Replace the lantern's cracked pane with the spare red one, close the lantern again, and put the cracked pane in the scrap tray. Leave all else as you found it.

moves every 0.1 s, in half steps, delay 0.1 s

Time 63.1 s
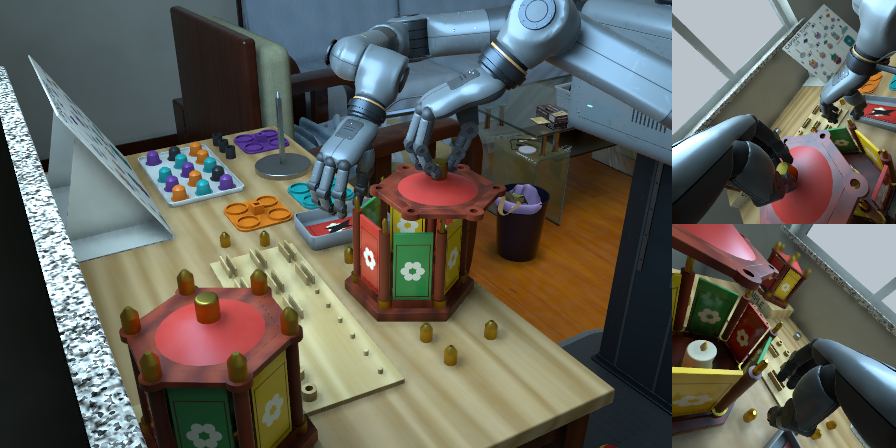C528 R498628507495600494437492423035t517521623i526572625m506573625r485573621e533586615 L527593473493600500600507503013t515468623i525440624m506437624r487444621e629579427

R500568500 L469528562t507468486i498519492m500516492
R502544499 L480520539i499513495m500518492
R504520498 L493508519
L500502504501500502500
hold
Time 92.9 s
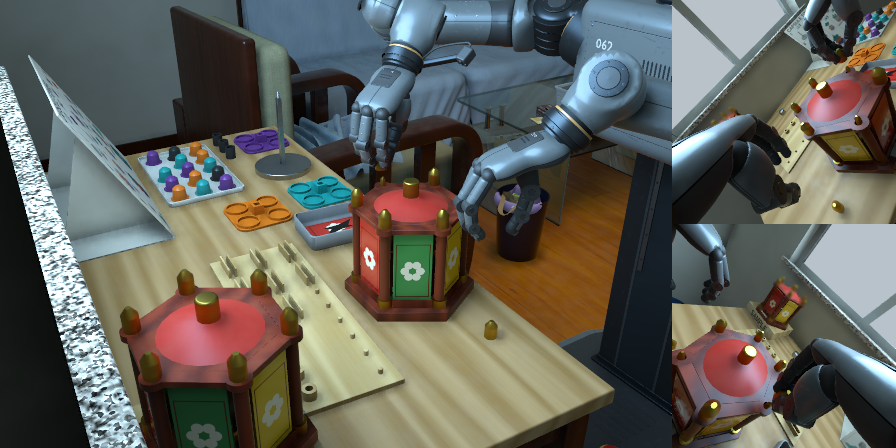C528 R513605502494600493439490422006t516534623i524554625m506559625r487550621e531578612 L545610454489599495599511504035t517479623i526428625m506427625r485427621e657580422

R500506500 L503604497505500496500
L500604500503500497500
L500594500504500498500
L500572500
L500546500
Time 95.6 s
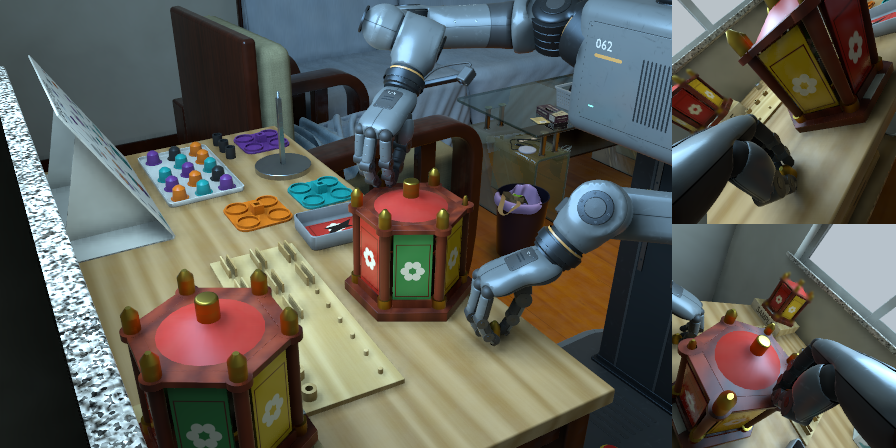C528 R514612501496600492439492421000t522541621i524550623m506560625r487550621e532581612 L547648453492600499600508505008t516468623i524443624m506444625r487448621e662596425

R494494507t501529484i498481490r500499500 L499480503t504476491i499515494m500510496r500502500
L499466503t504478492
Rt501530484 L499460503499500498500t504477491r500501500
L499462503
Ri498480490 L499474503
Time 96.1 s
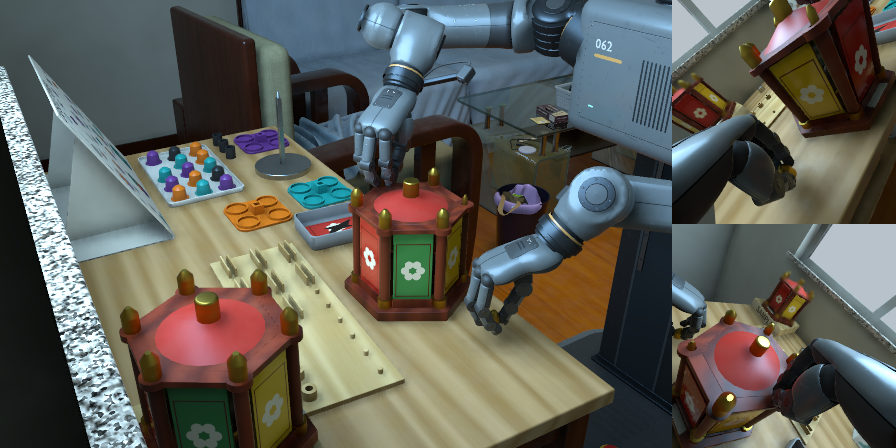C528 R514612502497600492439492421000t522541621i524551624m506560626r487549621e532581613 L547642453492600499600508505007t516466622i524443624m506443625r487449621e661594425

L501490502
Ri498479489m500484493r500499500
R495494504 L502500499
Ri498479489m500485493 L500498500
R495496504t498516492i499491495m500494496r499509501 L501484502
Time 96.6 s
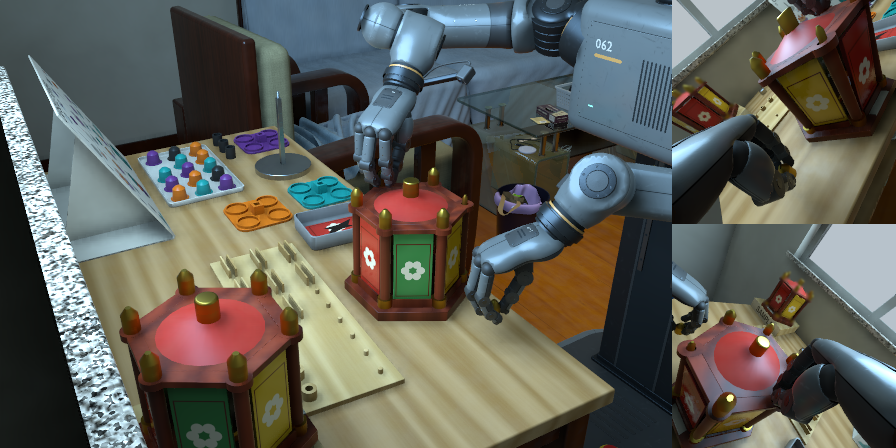C528 R514611502497600492439492421000t522541621i524551624m506560626r487548621e532581613 L547639453493600499600507505007t516466622i524443624m506443625r487449621e661592424

R496498506t496489501i501515501m500512499r498522502 L499462503
R496498506t495469502i503528501m500520499r497531500 L499432503
Rt495466503i503531501m500519500 L499406503498500501500
Rt497471501i502522500m500517500 L499394503
R500496500t499488500i501510499r499510499 L499394507
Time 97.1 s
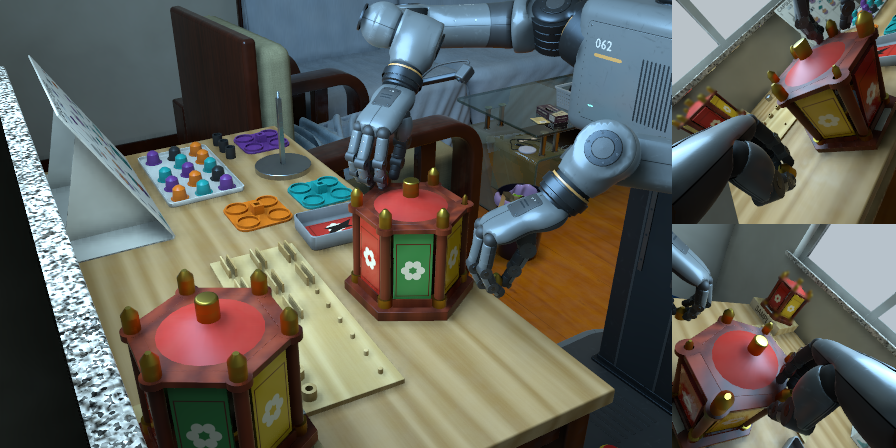C528 R513611503496600492438492422040t517519624i526575626m506576625r485575622e532580613 L547625453492600499600508505007t516466622i524443624m506443625r487449621e660586423

R502482499t500498500m500505500 L496402530
R501466502 L490418557498500501500t505477491m500511494
R496448515t500502500 L484450582
R493436534 L478478598e424508506
R488438562e518476549 L479496599499502503500t505474489i499518492e422510511
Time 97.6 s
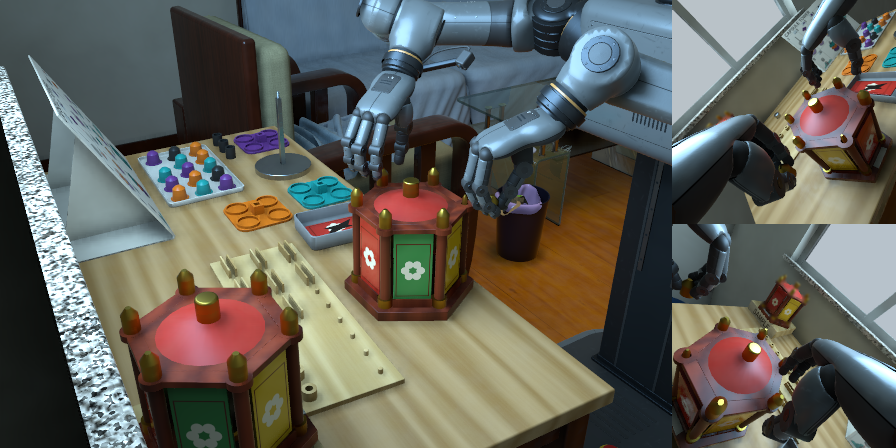C528 R513604504496600492438492422060t517508624i527584625m506585625r484585621e532578613 L545602465492600498600508505007t517467623i524443624m506444625r487449621e650580423

R483446584 L483504593t505470487i498520491m500512494
R481454594 L489516564t505467485i498522490m500513494
R481454590 L492522532
R486468567 L500520509t505470487i498520491m500512494
R492480541 Lt504477491i499516493m500511495
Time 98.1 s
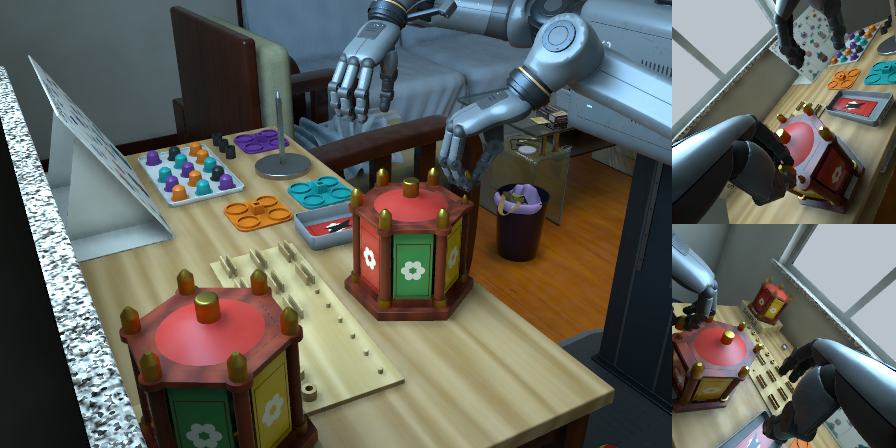C528 R508590525496600492438491422060t517509624i527584625m506585625r484585621e540570631 L541604485491600497599509504006t517466623i524443625m506444625r487449621e634583426

R495490518 Lt504478491
R498496505500500500500
hold
hold
hold
hold
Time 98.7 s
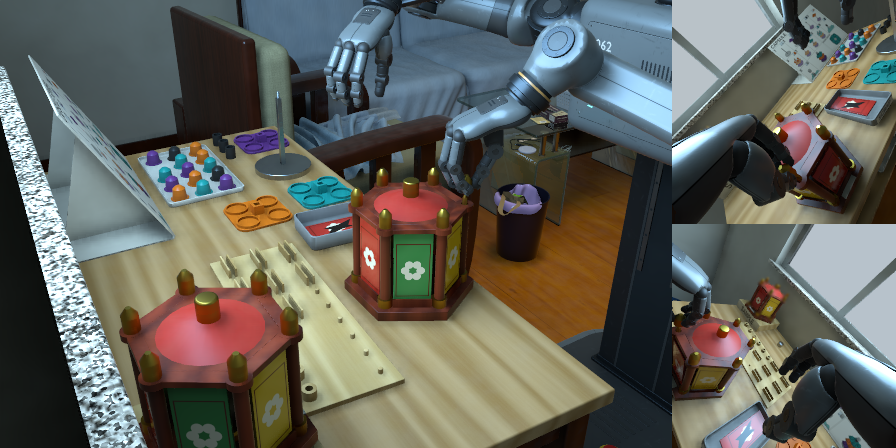C528 R507587530496600492439491422060t517509624i527584625m506585625r484585621e544568635 L541605484491600497599510504007t517467623i524443624m506444625r487449621e635584426

L499500498
hold
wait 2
L499502503501498497500
L500506504501496497500
L500512504501498497500
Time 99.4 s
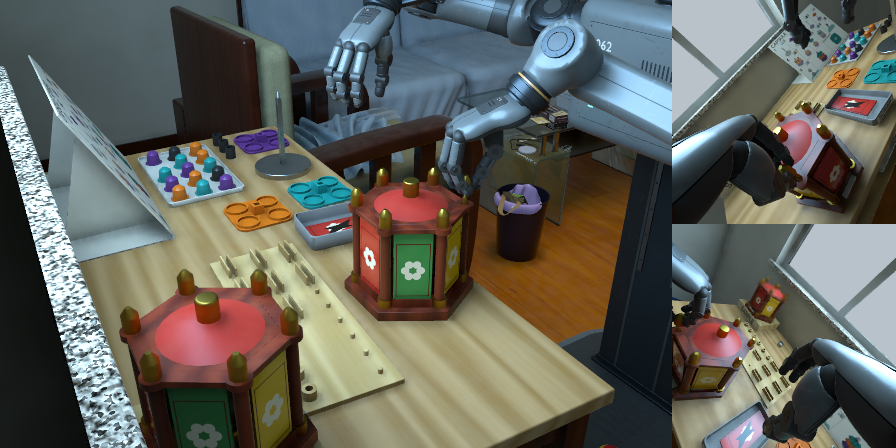C528 R507587530496600492439491422060t517509624i527584625m506585625r484585621e544568635 L541605484491600498599509504007t517467623i524443624m506444625r487449621e634584426

L501516502
L500516500
L501516502
L501516502
L500516500
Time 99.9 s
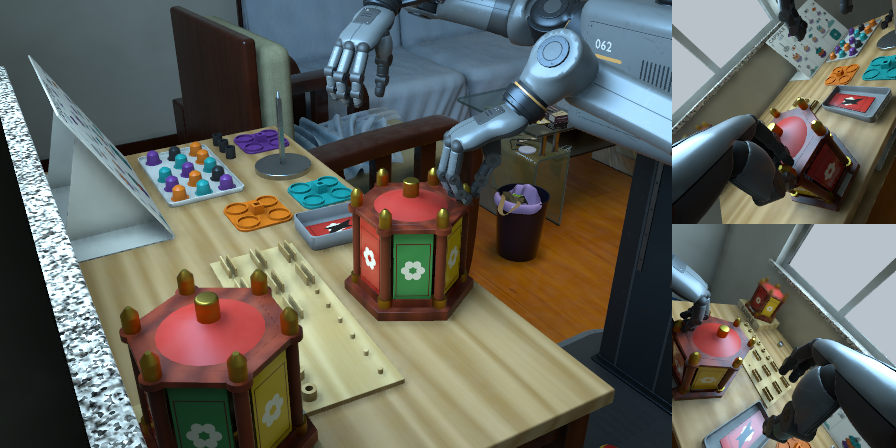C528 R507587530496600492439491422060t517509624i527584625m506585625r484585621e544568635 L541610485493600498600508505007t517467623i524443624m506444625r487449621e634586426

L500518500t504475490i499516493
L500522500t504472488i499518492m500511494
L500520500t505468486i498520491m500512494
L500518500t505467484i498520490m500512493
L500508500
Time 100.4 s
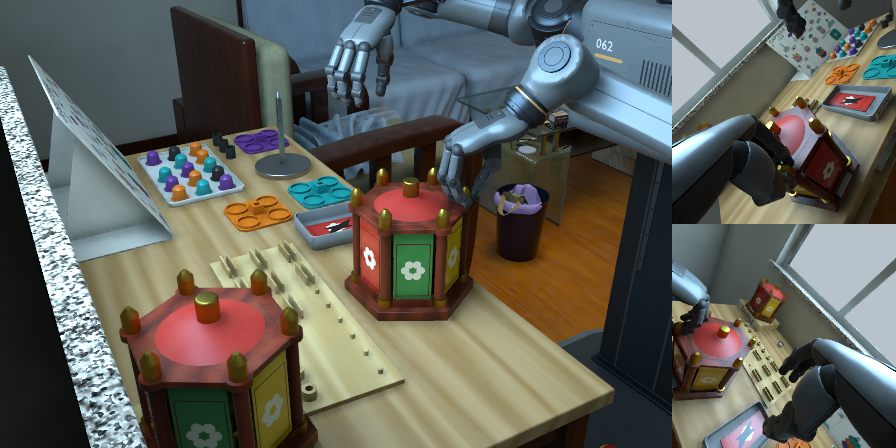C528 R508587530496600492439491422060t517509624i527584625m506585625r484585621e544568635 L541611485491600498599509505006t517467623i524444624m506444624r487449621e635587426

L500498500
L500496500
L500496500
L500494500t504473489i499517493m500511495
Lt504474490
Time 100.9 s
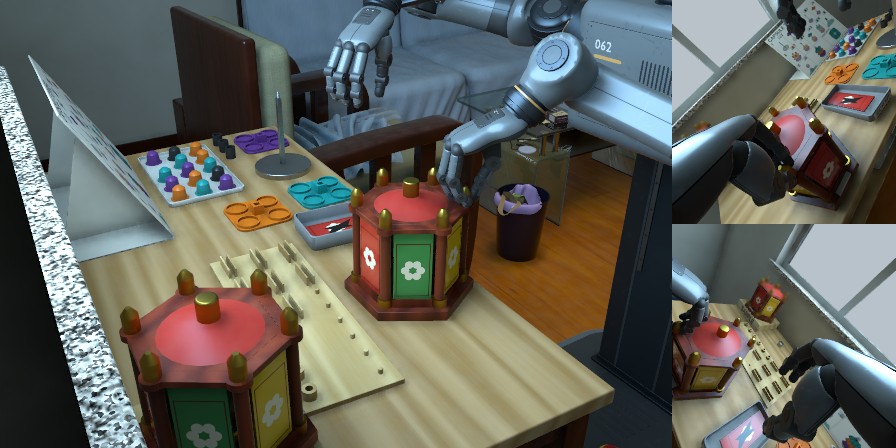C528 R507587530496600492439491422060t517509624i527584625m506585625r484585621e544568635 L541610485493600498600508505006t517466622i524444624m506444624r487449621e634586426

Lt504470487i498519492m500512494
L500496500t505467484i498521490m500513493
Lt504474489i499516493m500510495
Lt501491498i500505498m500503499
L500498500t500501500i500499500m500499500
Lt500501500i500499500m500499500r500498500
Lt500501500i500498500m500498500r500497500
Lt500502500i500498500m500498500r500496500
L500498500t500505499i501494499m500493499r499493500
L500486500t500511500i501487500m500485499r499485500
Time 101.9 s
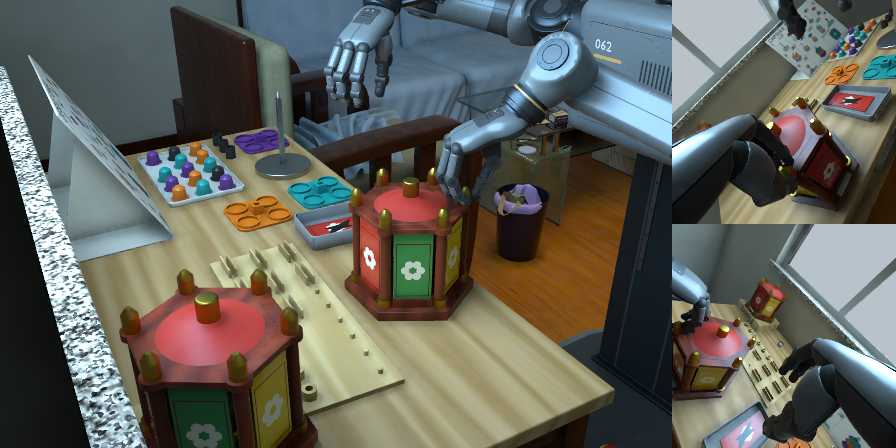C528 R507587530496600492439491422060t517509624i527584625m506585625r484585621e544568635 L541610485492600498600508505012t517470623i525441625m506441625r487447621e634586426

L502470499t500514500i502484500m500483499r498481500
L504450489t500516500i502482500m500482500r498479500
L507438473t500514500i501485500m500486500
L514446443t500508500r499487500
L520458419e567466483
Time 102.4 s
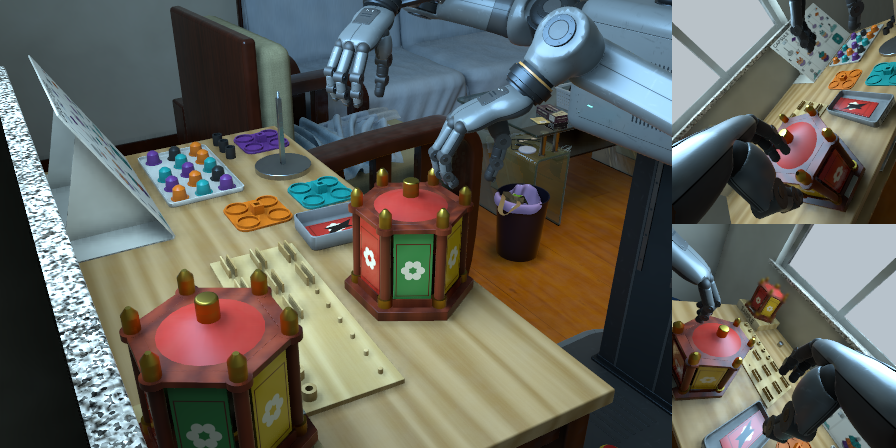C528 R507587530496600492439491422060t517509624i527584625m506585625r484585621e544568635 L541600482492600498600508505051t517488623i527420625m506420624r485422621e635582425

L524464406
L524464406
L523468409
L521468414
L515476436
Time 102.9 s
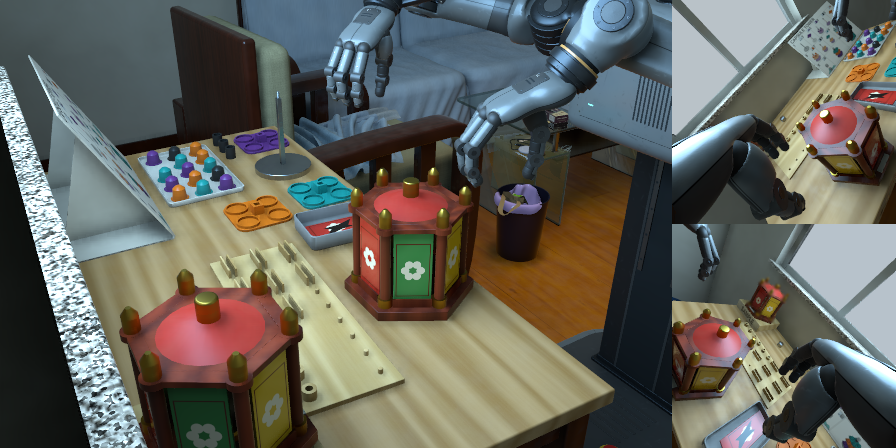C528 R507587530496600492439491422060t517509624i527584625m506585625r484585621e544568635 L547590461492600498600508505059t517492623i527415625m506415624r484415621e653574422

L511484460
L504492480
hold
hold
hold
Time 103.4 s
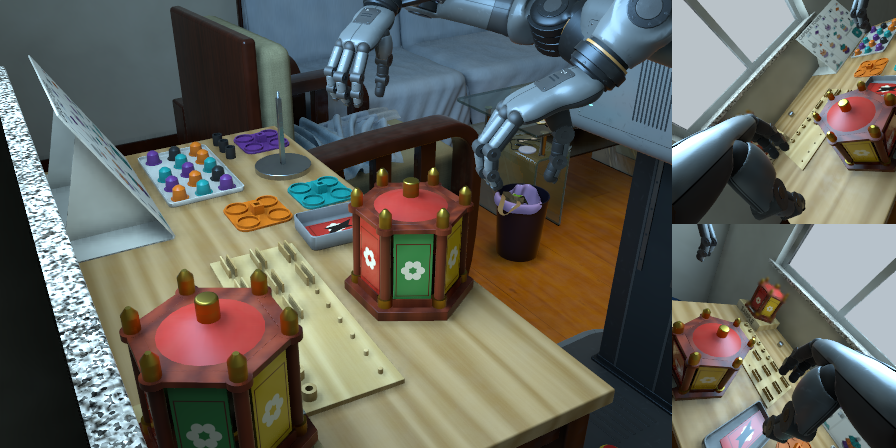C528 R507587530496600492439491422060t517509624i527584625m506585625r484585621e544568635 L550586448492600498600508505059t517492623i527415625m506415624r484415621e659571423

hold
hold
hold
hold
hold
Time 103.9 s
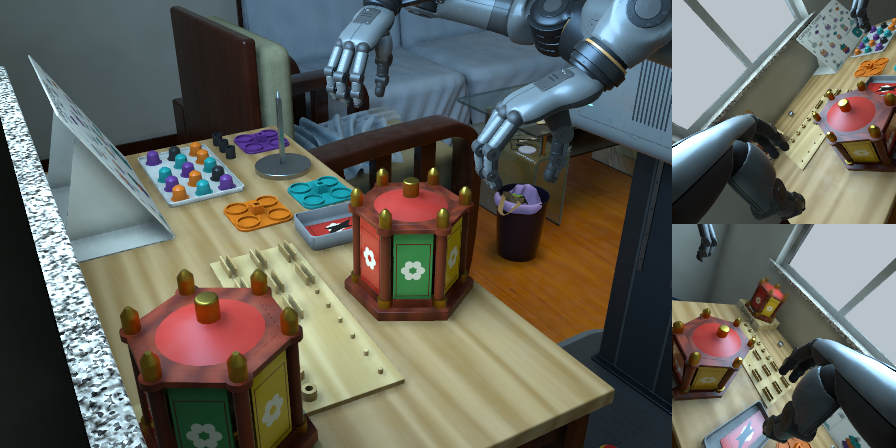C528 R507587530496600492439491422060t517509624i527584625m506585625r484585621e544568635 L550586448492600498600508506059t517492623i527415625m506415624r484415621e659571423

hold
hold
hold
hold
hold
